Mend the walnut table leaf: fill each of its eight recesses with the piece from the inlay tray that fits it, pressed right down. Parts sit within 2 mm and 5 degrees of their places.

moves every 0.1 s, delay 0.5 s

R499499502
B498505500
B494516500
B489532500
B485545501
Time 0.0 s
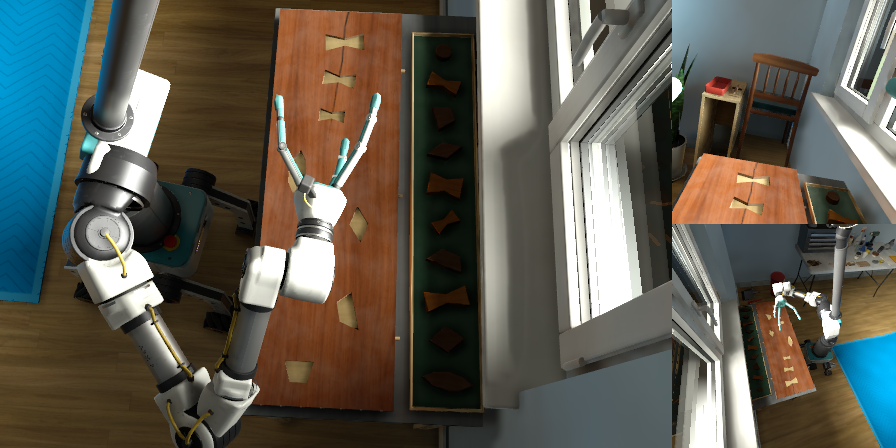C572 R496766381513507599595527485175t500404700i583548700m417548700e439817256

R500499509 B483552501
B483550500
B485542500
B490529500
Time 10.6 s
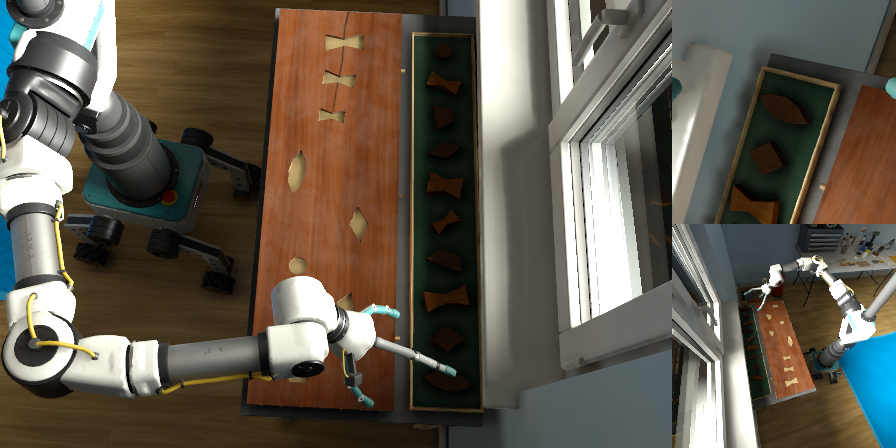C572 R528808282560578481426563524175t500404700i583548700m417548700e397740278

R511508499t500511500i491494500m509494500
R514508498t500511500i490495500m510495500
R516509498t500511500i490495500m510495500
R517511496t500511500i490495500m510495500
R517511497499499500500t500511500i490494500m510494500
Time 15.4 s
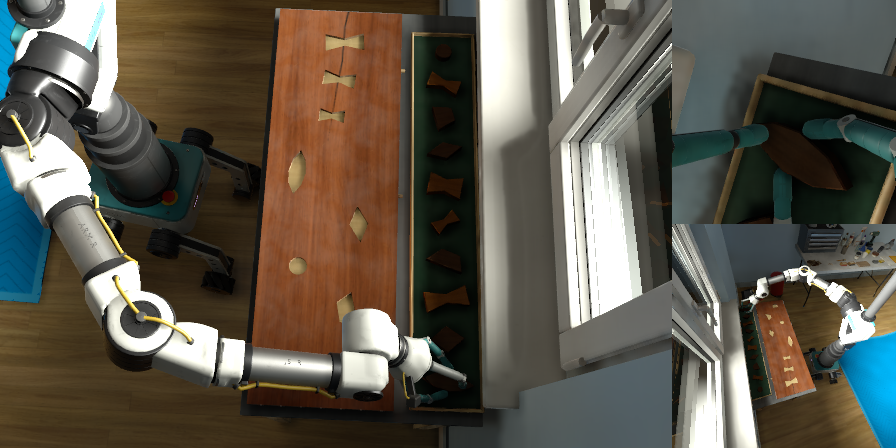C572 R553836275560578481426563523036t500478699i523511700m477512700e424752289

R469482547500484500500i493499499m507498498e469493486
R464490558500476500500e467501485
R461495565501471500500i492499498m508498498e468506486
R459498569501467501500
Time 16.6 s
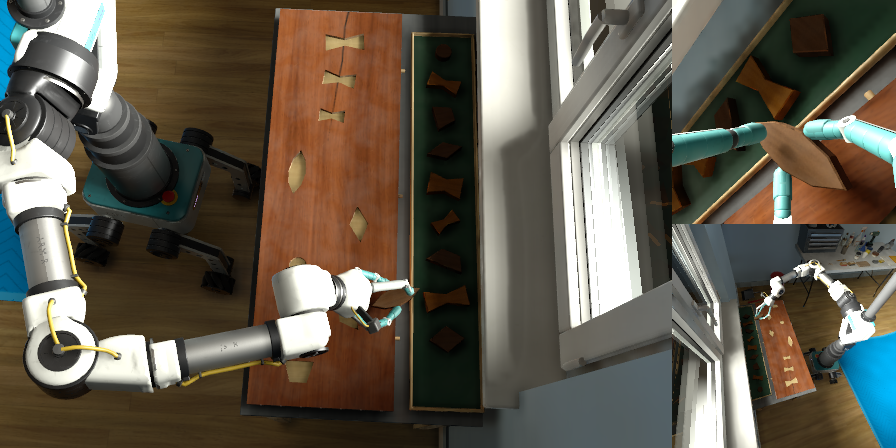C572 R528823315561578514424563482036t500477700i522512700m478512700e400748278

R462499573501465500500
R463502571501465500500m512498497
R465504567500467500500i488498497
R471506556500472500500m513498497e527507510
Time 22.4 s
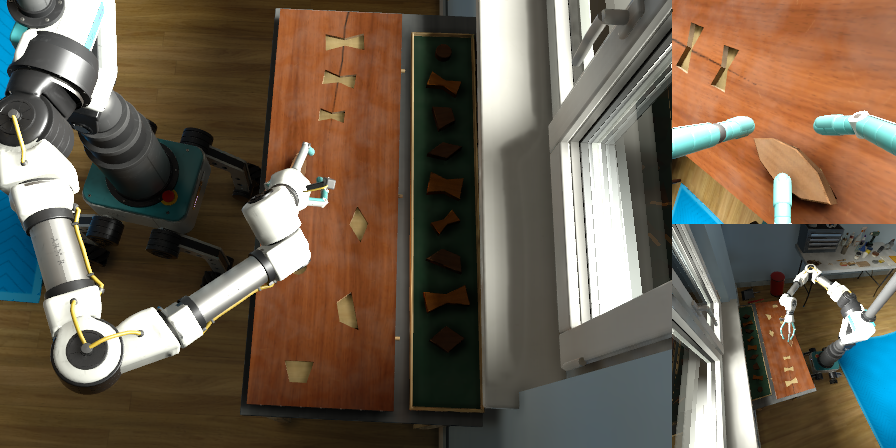C572 R483827382518578560477563425054t500466700i530517699m472518700e405756280

Rm503494499
hold
hold
Rm500499500
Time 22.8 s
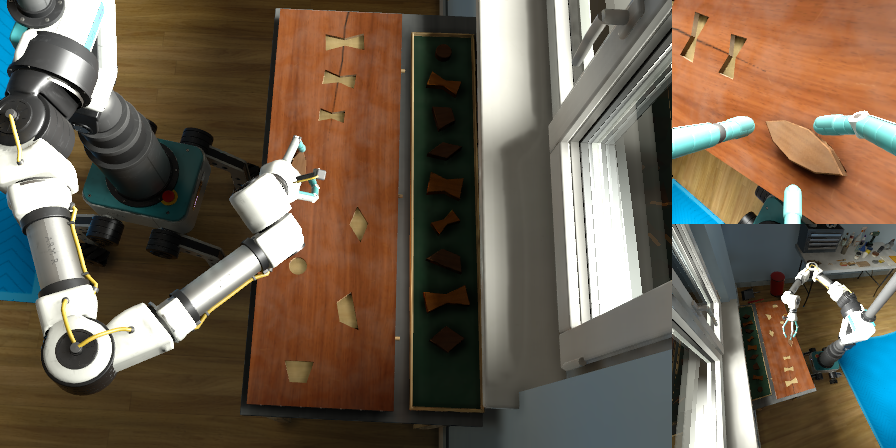C572 R478823382517581555477558422060t500466700i530517699m467526701e404752279

hold
R499499502499501500500
R500501504497501501500
R501505507495502501500e511492504
R502511510494503502500
R503516512493503502500
R502518512
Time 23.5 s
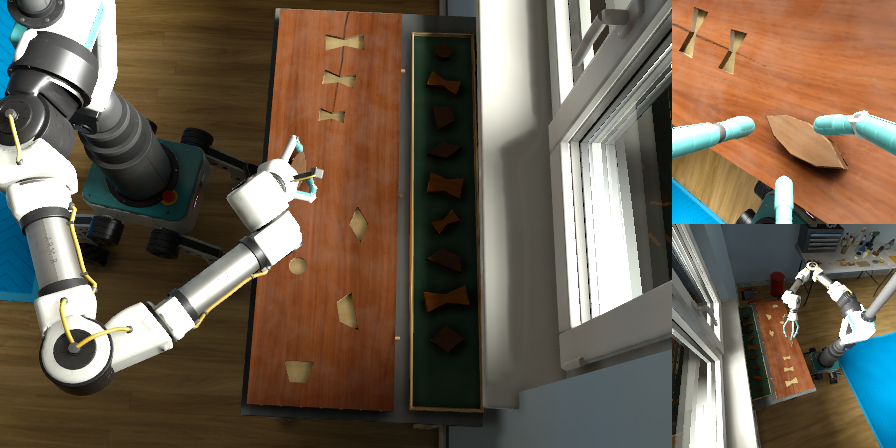C572 R477823382516582555476557422055t500466700i530517699m470517700e404752279

R502517510497501501500
R501512506
R500507503499501500500
R499503502
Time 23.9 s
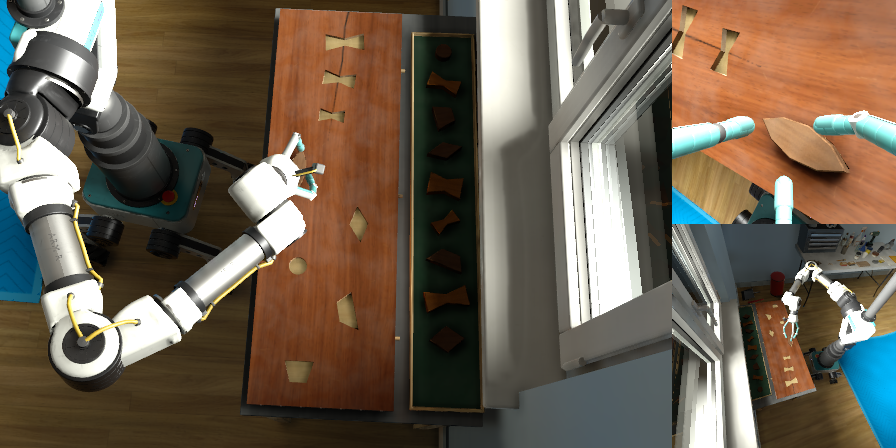C572 R478825384516585550474553419055t500466700i530517699m470517700e407750281

hold
hold
hold
Rt500505500i497498500m504498500
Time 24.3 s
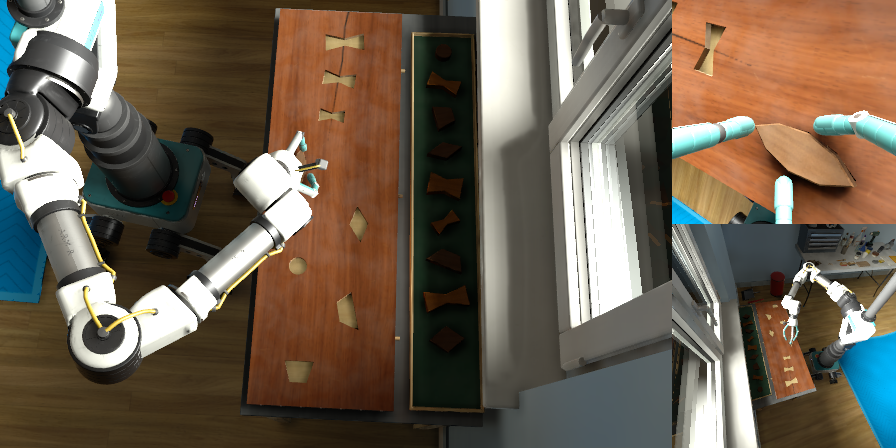C572 R479831386516587547472550418055t500466700i530517699m470517700e414749283

R500500501t500510500i492496500m509495500
Rt500503499i496498499m504498499
Rt500505499i493497499m507496499
Rt500503500i497498500m501500500
Ri501501501m500501501
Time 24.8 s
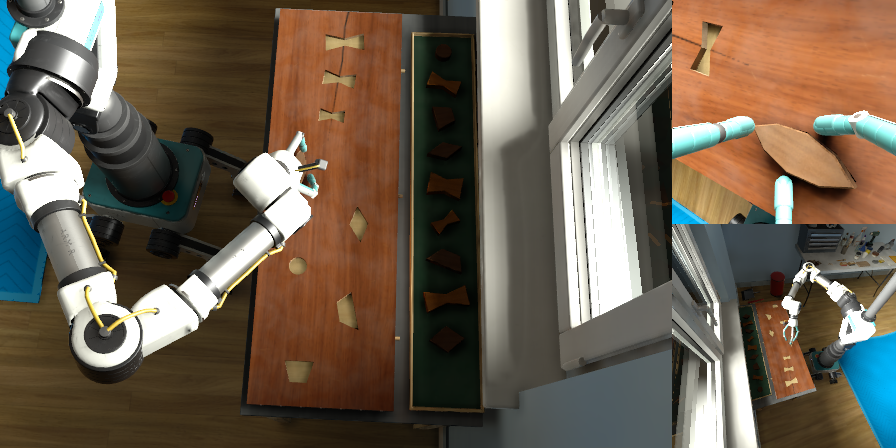C572 R478832386516587547471549418055t500466700i530517699m470517700e414750283

Rt500501499i496498499m505498498
Rm506497498
R499498501t500503499i493497498m508496498
R499495501i494497499m507497499
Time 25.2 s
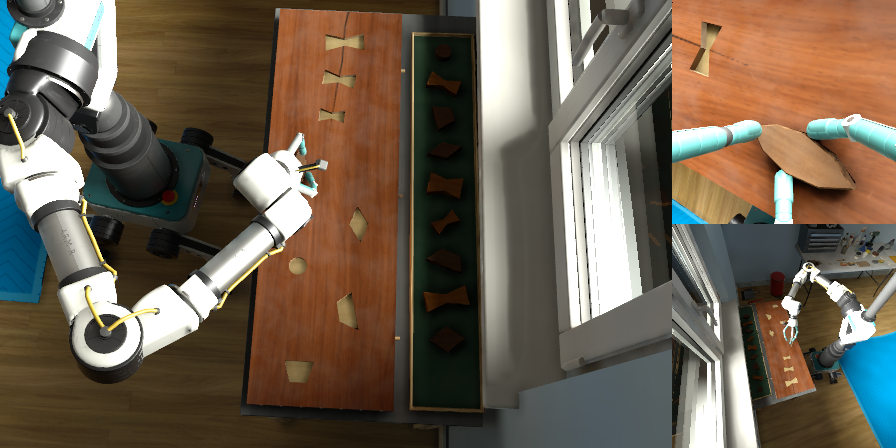C572 R479832386516587547471549418041t500473699i524514699m476513699e414750283

R498489498i494498499
R497482495
R494478492
R491477492501500500500
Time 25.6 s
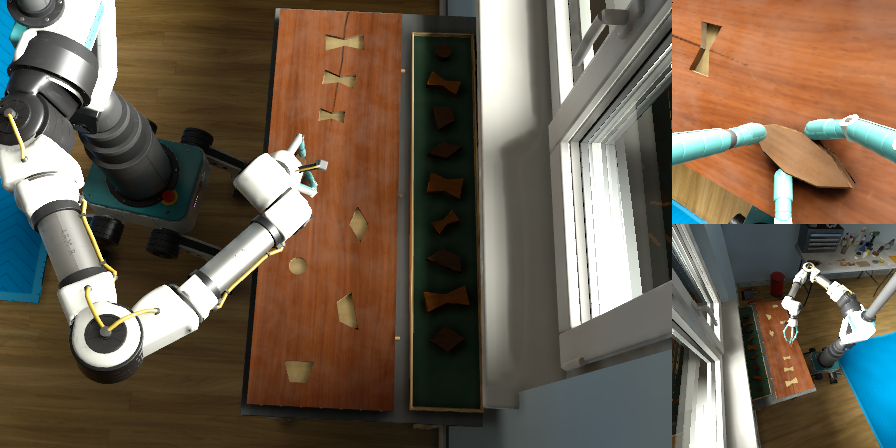C572 R479832386516587547471549418037t500477699i523513699m477512699e414750283

R489483495502499499500
R487489499503498499500
R485497503504498499500
R485503505505498499500
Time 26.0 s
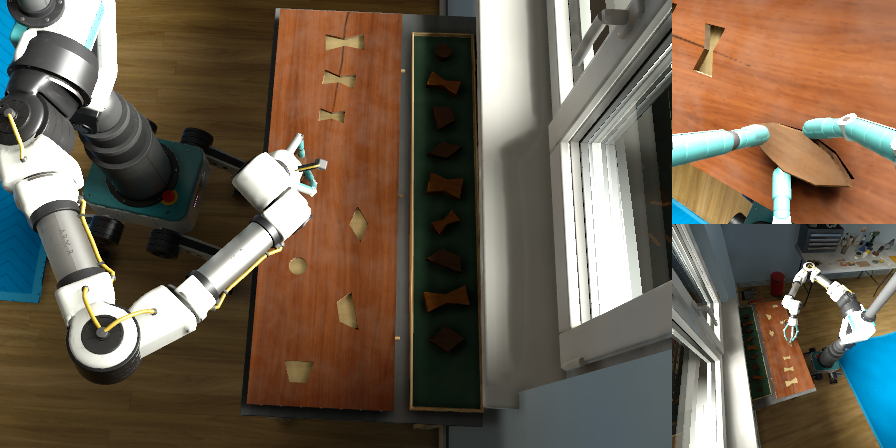C572 R478829385516587547472549418034t500480698i523511699m478511699e413749283

R486506506505498499500e484508493
R489507505505498499500
R493505503503499499500
R496502503
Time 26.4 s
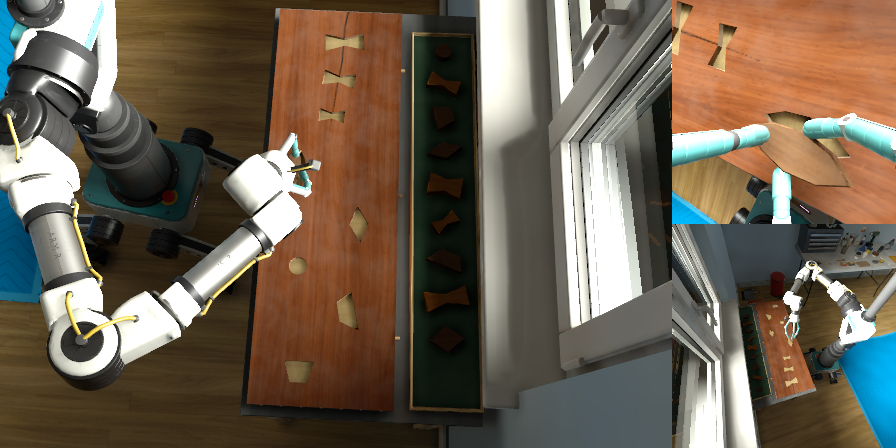C572 R475824383517586548472551419034t500480698i523511699m478510699e407748281

hold
hold
R499500501
hold
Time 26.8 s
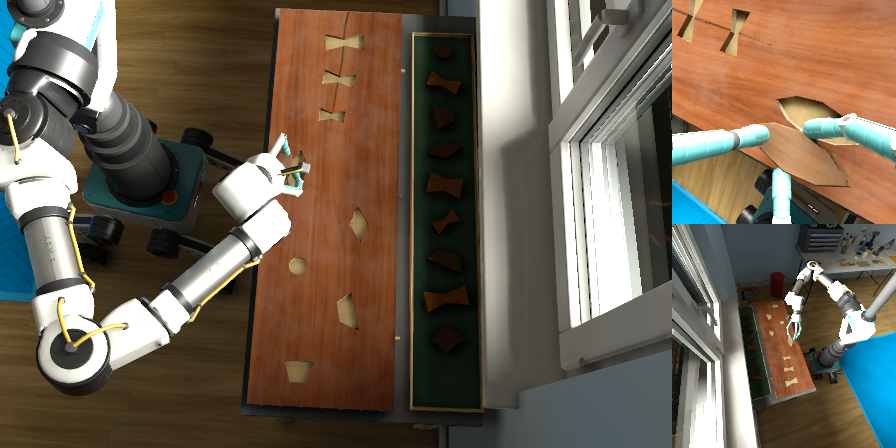C572 R471825385517583553475555421034t500480698i523511699m478510699e403751279

hold
hold
hold
R501499502500500499500
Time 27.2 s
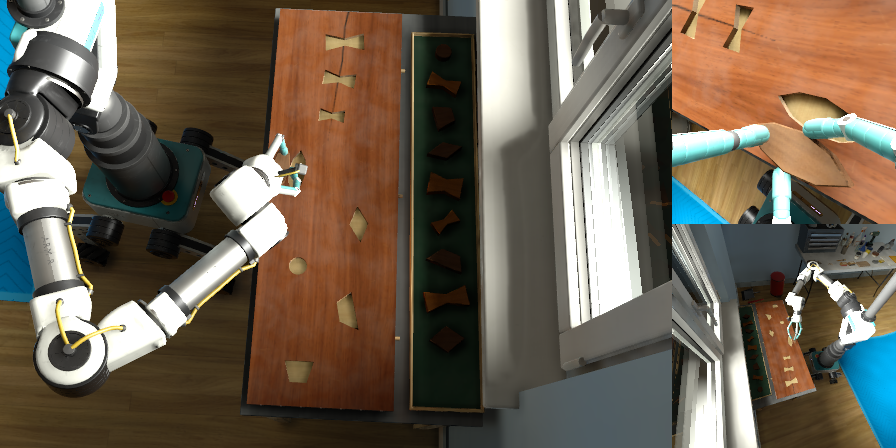C572 R470826385517582555475557422034t500480698i523511699m478510699e402751278

R503501502501500497500
R506502502501500493500
R510504502501501490500
R512505503501501488500
R513507504500502488500
R510508503500501490500
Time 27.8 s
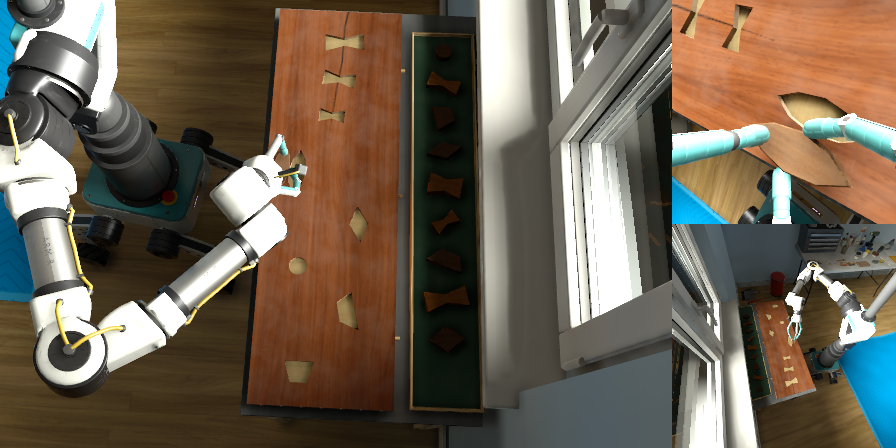C572 R470826385517582555476557422034t500480698i523511699m478510699e402752278

R506508503500501493500
R503508502
R501508502
R500506501
